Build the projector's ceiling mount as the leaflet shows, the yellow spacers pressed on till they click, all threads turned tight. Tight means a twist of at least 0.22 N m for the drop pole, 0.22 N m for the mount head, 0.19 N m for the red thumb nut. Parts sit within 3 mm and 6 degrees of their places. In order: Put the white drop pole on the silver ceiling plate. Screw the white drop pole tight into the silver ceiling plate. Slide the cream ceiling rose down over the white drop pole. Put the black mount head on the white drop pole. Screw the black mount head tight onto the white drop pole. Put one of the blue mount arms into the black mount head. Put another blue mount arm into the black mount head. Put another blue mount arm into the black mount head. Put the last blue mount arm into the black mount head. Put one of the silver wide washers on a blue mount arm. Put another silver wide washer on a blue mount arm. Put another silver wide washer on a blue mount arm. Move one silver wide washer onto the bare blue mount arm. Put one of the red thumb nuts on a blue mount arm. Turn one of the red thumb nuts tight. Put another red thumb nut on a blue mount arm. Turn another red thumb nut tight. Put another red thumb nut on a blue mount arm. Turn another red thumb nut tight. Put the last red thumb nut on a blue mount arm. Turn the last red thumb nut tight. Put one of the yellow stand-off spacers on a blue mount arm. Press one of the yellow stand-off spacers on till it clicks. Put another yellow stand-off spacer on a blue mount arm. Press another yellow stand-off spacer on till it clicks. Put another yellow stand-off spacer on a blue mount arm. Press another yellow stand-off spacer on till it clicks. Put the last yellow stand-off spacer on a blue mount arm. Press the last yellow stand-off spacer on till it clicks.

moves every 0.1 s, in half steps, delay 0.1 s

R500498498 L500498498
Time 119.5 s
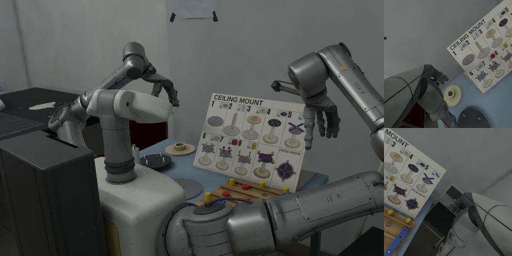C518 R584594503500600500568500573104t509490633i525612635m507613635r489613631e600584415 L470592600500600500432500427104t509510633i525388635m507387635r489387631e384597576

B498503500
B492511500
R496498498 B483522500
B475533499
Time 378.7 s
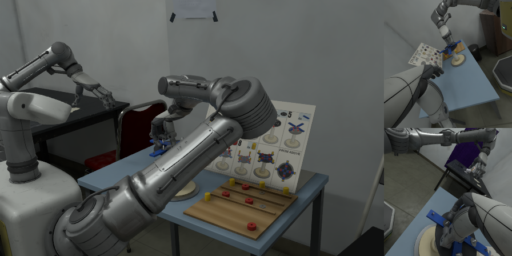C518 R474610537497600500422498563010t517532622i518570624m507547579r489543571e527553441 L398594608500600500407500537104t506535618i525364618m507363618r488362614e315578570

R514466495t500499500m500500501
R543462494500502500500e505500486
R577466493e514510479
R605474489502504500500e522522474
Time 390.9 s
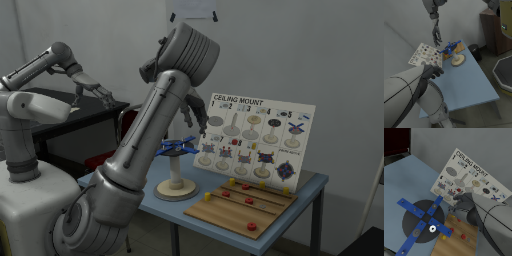C518 R490595538482596479561528574036t528595611i525648612m504647626r483621628e498524441 L398594608500600500407500537104t506535618i525364618m507363618r488362614e315578570

Rt500499499i498492508m500491507r500502499
Rt498488501i490459527m499451522r501479513
Rt496470496i491423529m500405502r504426511
Rt494452484i495421515m502405460r507401474
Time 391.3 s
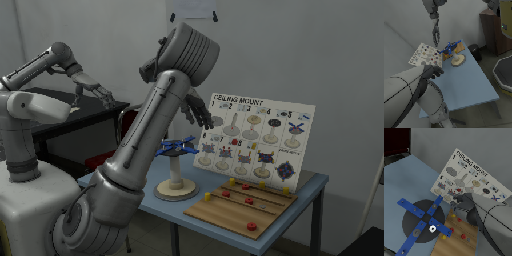C518 R490595538482596479561528574025t529599604i523637621m504642627r482643617e498524441 L398594608500600500407500537104t506535618i525364618m507363618r488362614e315578570

Ri500443500m502446449r507427446
Rt498478485i501473497m502485466r503474453
Ri500492498r501497480
Rt500498497i500497499m500499495r500500494
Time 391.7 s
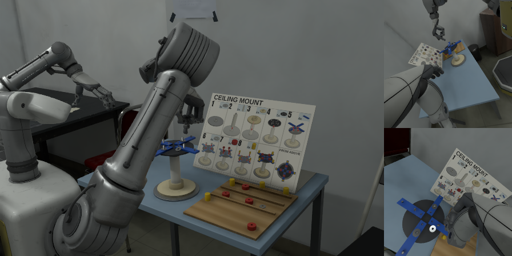C518 R490595538482596479561528574000t523551589i518557636m506548585r489543578e498524441 L398594608500600500407500537104t506535618i525364618m507363618r488362614e315578570

R498498498500498500500t500499499i500495499
R494494497502484498500
R490492495506466497500t500499500e515506491
R486496495510442495500e532516481
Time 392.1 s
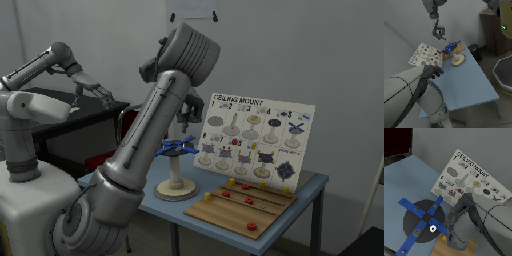C518 R490594538483596478558527577000t523548587i518552635m506547580r489543572e498525441 L398594608500600500407500537104t506535618i525364618m507363618r488362614e315578570

R482502494514422495500e552530478
R482508494516410495500e572546478
R487512493518406500500e580560483
R491514493518404504500e583574491
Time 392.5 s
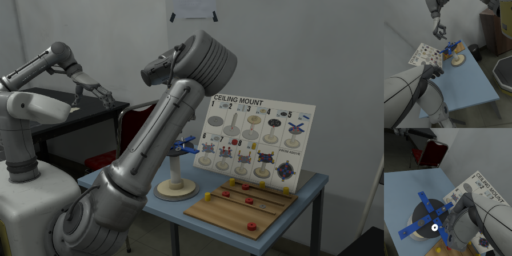C518 R487595538498598482514518597000t523548587i519550634m506547580r489543572e508530436 L398594608500600500407500537104t506535618i525364618m507363618r488362614e315578570

R493514493518404506500e580584503
R497514494517410508500e573588514
R497516494513418509500e560586523
R498518496509442509500
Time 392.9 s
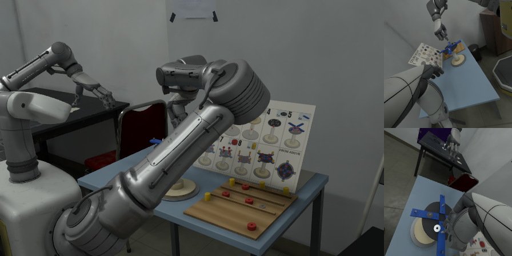C518 R486598538504600495449506586000t522548587i519550634m506547580r489543572e523545435 L398594608500600500407500537104t506535618i525364618m507363618r488362614e315578570

R496520496503466506500
R498512496502486504500
hold
hold
